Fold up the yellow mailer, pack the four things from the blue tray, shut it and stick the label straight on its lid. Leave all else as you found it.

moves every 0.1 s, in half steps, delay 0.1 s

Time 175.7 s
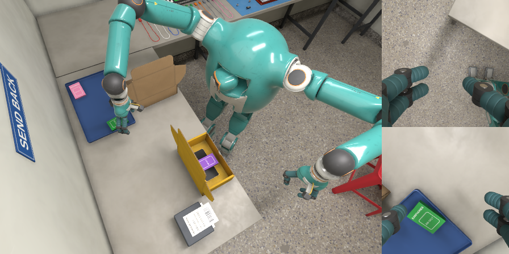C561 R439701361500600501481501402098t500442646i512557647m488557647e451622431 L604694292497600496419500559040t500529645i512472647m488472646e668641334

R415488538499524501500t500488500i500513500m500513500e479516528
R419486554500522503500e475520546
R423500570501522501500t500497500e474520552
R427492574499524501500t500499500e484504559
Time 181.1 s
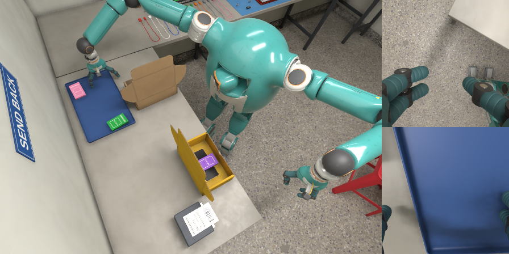C561 R395733441507600503410507457126t500426646i512573646m488573647e442642482 L604694292497600496419500559040t500529645i512472647m488472646e668641334

hold
hold
hold
R500486500
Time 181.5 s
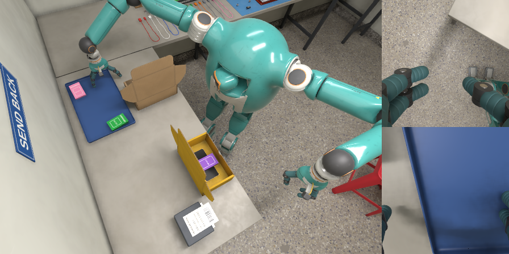C561 R396734441507600503410508457126t500426646i512573646m488573647e442642483 L604694292497600496419500559040t500529645i512472647m488472646e668641334

R499474499t500503500i500497500m500497500
R495474494499500501500t500503501i500497501m500497501
R489484491t500502500i500497500m500497500
R488488490i500499500m500499500
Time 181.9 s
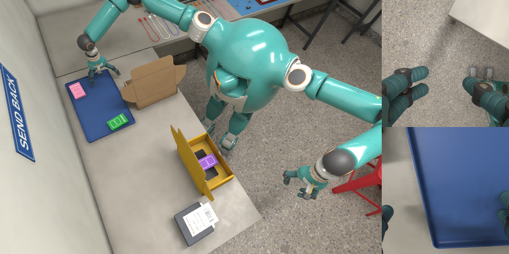C561 R395729440506600503410507457125t500428646i512570647m488570647e443641484 L604694292497600496419500559040t500529645i512472647m488472646e668641334

R488488490500500503500t500504501i500497501m500497501
R488488490t500504500i500496500m500496500
R488488490
R488488490499498501500t500502499i500497499
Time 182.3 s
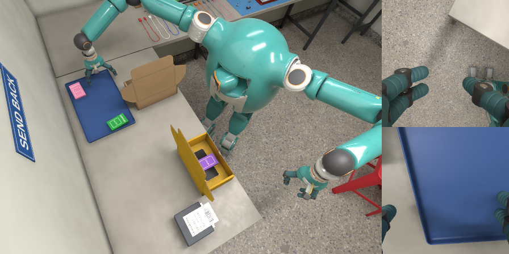C561 R392726438505600503410506457116t500433646i512566647m488566647e442641482 L604694292497600496419500559040t500529645i512472647m488472646e668641334

R488488490t500506499i500497499m500497499
R488488490499500501500t500503499i500496499m500497499
R489488488t500506500i500495500m500496500
R488488490500500503500t500502500i500494500m500495500
